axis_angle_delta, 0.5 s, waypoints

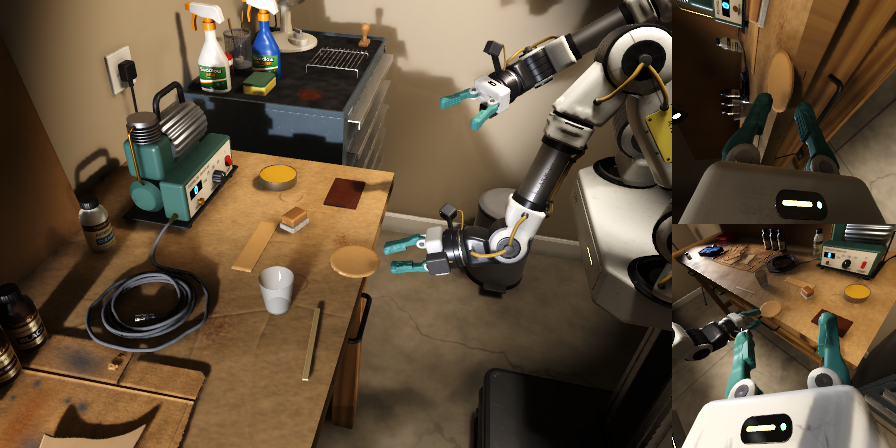R 428 -44 1105, 68 67 -29, 72 -69 10, 72. L 501 191 920, 93 3 -37, -37 -1 -93, 26. Camera 449 905 1500, 18 -79 -59, -97 -24 2

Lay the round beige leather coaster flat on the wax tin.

right position: 0.0 0.0 0.0; rotation: 0.02 -0.99 0.16 0.1
left position: 0.9 0.0 -1.4; rotation: 0.04 -1.00 -0.02 5.0
